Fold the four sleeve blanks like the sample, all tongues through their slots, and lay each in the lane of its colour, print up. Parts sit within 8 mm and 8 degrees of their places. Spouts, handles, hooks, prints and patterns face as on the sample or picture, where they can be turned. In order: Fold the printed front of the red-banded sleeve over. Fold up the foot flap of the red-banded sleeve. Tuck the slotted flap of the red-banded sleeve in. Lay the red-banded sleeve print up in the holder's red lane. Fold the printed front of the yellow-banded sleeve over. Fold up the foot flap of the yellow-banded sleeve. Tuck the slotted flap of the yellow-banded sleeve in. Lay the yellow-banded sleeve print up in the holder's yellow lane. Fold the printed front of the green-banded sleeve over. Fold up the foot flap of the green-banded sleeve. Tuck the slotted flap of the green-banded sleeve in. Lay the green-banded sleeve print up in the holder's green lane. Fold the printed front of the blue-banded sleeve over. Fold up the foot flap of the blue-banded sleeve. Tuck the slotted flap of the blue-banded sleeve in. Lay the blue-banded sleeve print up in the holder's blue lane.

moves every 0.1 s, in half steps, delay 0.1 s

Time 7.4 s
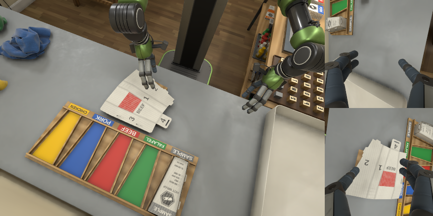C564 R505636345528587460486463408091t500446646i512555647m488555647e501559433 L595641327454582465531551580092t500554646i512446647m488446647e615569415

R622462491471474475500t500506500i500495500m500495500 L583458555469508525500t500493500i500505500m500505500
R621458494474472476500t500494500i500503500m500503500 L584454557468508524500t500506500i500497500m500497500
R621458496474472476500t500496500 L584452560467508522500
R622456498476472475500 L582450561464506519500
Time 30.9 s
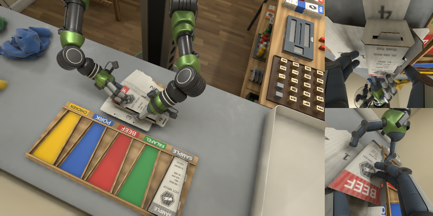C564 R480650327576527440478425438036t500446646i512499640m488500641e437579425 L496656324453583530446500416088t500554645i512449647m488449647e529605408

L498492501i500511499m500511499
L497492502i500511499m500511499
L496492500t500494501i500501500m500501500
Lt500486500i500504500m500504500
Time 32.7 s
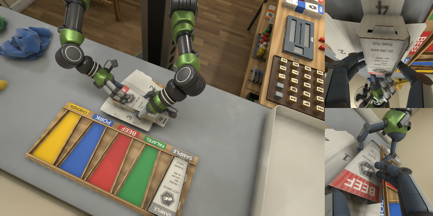C564 R478648327575527440478425438042t500440645i512499640m488500641e436583429 L495653323453583530446500416060t500542645i512465646m488465646e529605408

R431462540 L499466503
R433458539 L501462502
R438458541 L500458500499502498500
R446468543494502501500 L495458499489516490500
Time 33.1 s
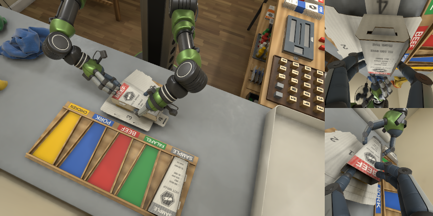C564 R468642333575528440479425438045t500437644i512499640m488500641e433590439 L495648323453583530446500416060t500542645i512465646m488465646e529605408

R454480548489506502500 L485458495477532481500
R461490548488508503500 L478458494466548469500
R469494542489508502500 L474458492458558464500
R479496528 L473460490455562464500
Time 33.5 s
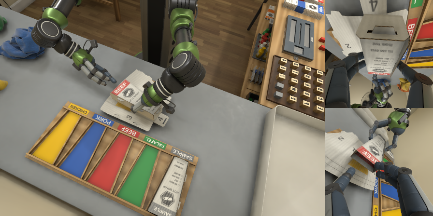C564 R459638340573526437478422442046t500436644i512499640m488500641e431596449 L494642322465590527434497425060t500542645i512465646m488465646e528604406

L473466490457564463500
L473470490457566463500
L474472492459568462500
L474472492459568462500
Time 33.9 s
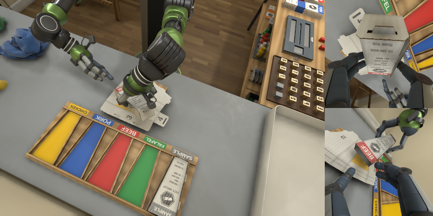C564 R457638344572525435477420444046t500436644i512499640m488500641e431598454 L490636320495599510410499456060t500542645i512465646m488465646e524604404

L475472494462568462500
L477474493463568461500
L479478492465570460500
L478482490466570462500
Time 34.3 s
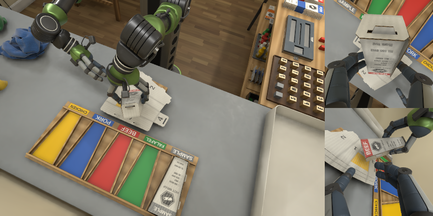C564 R457638343572525435477420444046t500436644i512499640m488500641e431598454 L486631317517597484401516493060t500542645i512465646m488465646e521604405

L479486487468572461500
L479492484471572462500
L478498483471572462500
L479504480472574461500
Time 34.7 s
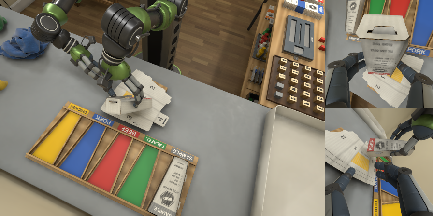C564 R457638344572525435477420444046t500436644i512499640m488500641e431598454 L483629314526586456413540528060t500542645i512465646m488465646e519604407

L479510475474574460500
L480514470478574459500
L481520467480574458500
L481522464483574459500
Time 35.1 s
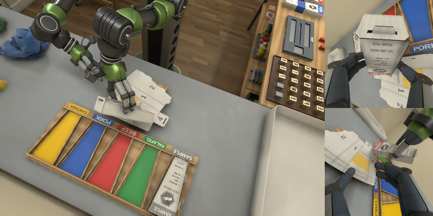C564 R457638344572525435477420444046t500436644i512499640m488500641e431598454 L479630309520572434443564552060t500542645i512465646m488465646e519604409

L483524466484572461500
L486522471489560465500
L490518478493548472500
L492514482495540475500
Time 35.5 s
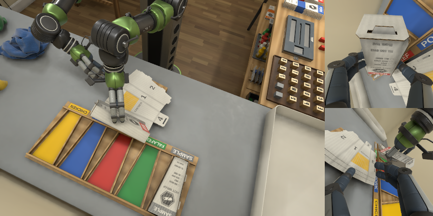C564 R457638343572525435477420444046t500436644i512499640m488500641e431598454 L476634303506562422485578561060t500542645i512465646m488465646e518604408

L493512481495538475500
L493512481495538475500
L494512482495538475500
L495510484496536474500
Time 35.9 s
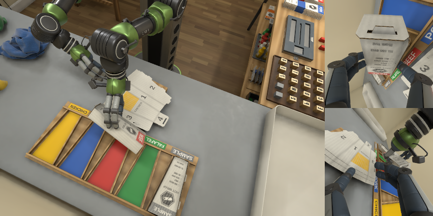C564 R457638344572525435477420444046t500436644i512499640m488500641e431598454 L474637299496560420511580559060t500542645i512465646m488465646e518604407

L497510483496536474500
L494510478497544467500
L493514472496556458500
L492514467495564452500
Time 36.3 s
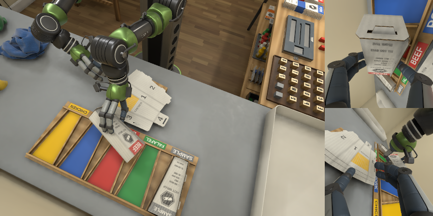C564 R457638344572525435477420444046t500436644i512499640m488500641e431598454 L473639295487560421536577552060t500542645i512465646m488465646e517603405

L495514468496568446500
L495512468496568446500
L495510468498568445500
L493508469500568444500
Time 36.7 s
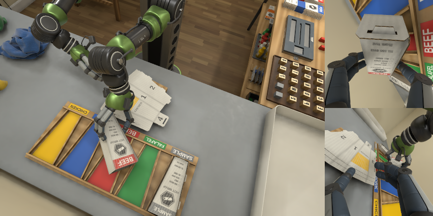C564 R457638343572525435477420444046t500436644i512499640m488500641e431598454 L472642289475564427574561529060t500542645i512465646m488465646e515602401

L492506467500568444500
L493504469501566442500
L493506469501566442500
L493510472501564442500
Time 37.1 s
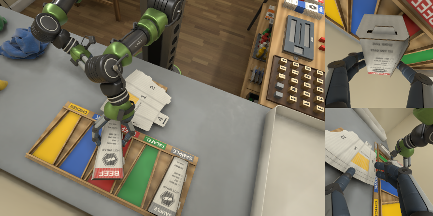C564 R457638343572525435477420444046t500436644i512499640m488500641e431598454 L471644284471573438594533494060t500542645i512465646m488465646e512600395

L492520475501562446500
L494538482501544462500
L498554492500524479500
L500548500
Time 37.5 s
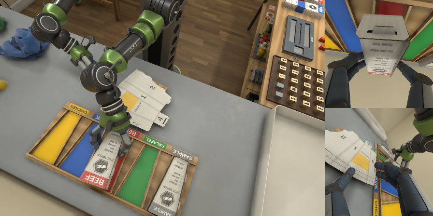C564 R457638343572525435477420444046t500436644i512499640m488500641e431599454 L470647279475583449592503460060t500542645i512465646m488465646e509597390

L501530502
hold
L499502503
hold
